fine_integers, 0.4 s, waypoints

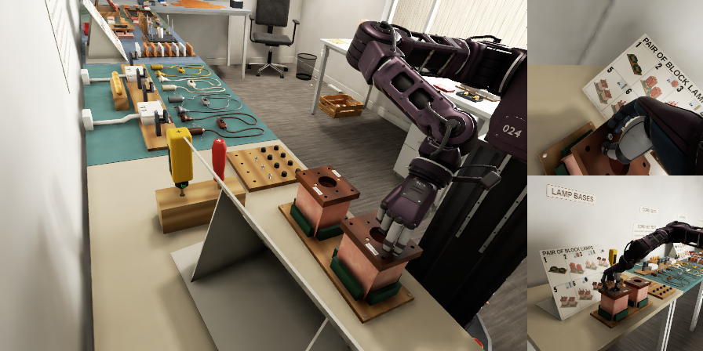R 520 -10 140, 0 1 -100, 99 16 0, 22, tips 13 22 104, 20 57 105, 6 57 105, -8 34 55, -18 33 49. Base. Camera 957 131 519, -53 -63 -57, -80 59 10
51965,-1018,14015,-20297,-23927,-66,2238,1274,2188,10406,1978,5652,10538,569,5719,10539,-815,3400,5493,-1796,3276,4933,0,0,0

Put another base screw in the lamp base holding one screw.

51877,-2517,16217,-20301,-23929,-68,2224,1270,2197,10406,1976,5660,10536,570,5690,10526,-817,3407,5507,-1791,3273,5013,15,-7,0
